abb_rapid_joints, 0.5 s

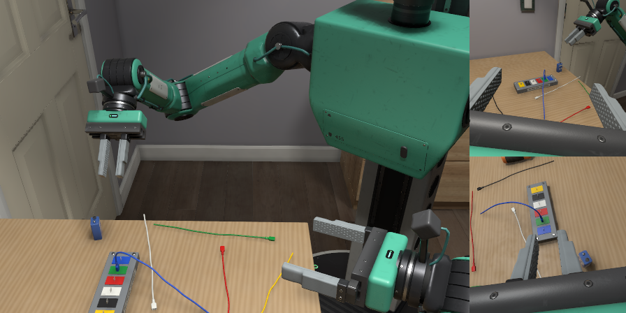R joints 15 55 5 123 -105 76 -4, 555 -350 173, 62 46 -64, 57 -82 -3, 24. L joints 28 21 -7 116 94 -71 137, 553 98 243, 21 -97 -7, -97 -20 -13, 110. Torso joints 553. Camera 969 323 699, -64 -54 -55, -64 77 -1
T_ROB_R: MoveAbsJ [15.0,54.8,5.4,123.2,-105.1,75.5,-3.6], vmax, fine, tool0;
T_ROB_R: g_MoveTo 24.0;
T_ROB_L: MoveAbsJ [28.2,21.2,-6.9,116.1,93.7,-70.7,137.3], vmax, fine, tool0;
T_ROB_L: g_MoveTo 110.0;
Set_torso [553.5];

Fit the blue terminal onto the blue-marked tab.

T_ROB_R: MoveAbsJ [31.1,47.8,-18.7,115.1,-115.8,84.1,-1.4], vmax, fine, tool0;
T_ROB_L: MoveAbsJ [28.3,21.2,-6.9,116.2,93.7,-70.8,137.5], vmax, fine, tool0;
